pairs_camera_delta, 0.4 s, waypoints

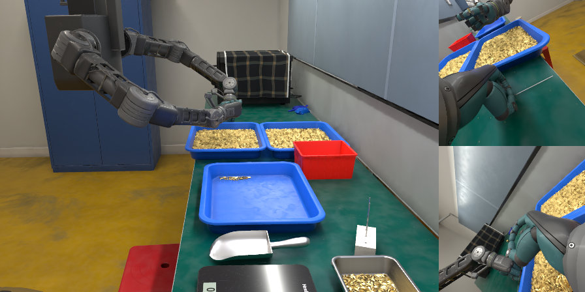R 47 -185 1651, -8 -31 95, 100 -5 7, 0, tips 19 38 107, 21 52 108, 7 45 63, -10 43 56. L 25 -82 1868, -14 95 27, -13 -29 95, 0, tips 18 -39 105, 19 -51 107, 6 -44 65, -10 -41 57. Base. Camera 488, -2 -95 -31

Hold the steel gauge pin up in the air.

R: position x=+0 y=+0 z=+0 thumb thumb_x=+1 thumb_y=+7 thumb_z=-3 index index_x=-1 index_y=-6 index_z=-3 middle middle_x=+0 middle_y=+0 middle_z=+0 ring ring_x=+0 ring_y=-1 ring_z=+0 | L: position x=-1 y=-6 z=-1 rotation rx=+0.1 ry=+0.0 rz=+0.1 thumb thumb_x=+1 thumb_y=-6 thumb_z=-3 index index_x=+1 index_y=+4 index_z=-2 middle middle_x=+0 middle_y=-1 middle_z=-2 ring ring_x=+0 ring_y=-1 ring_z=-1 | base forward=+0 left=+0 turn_left=+0.0
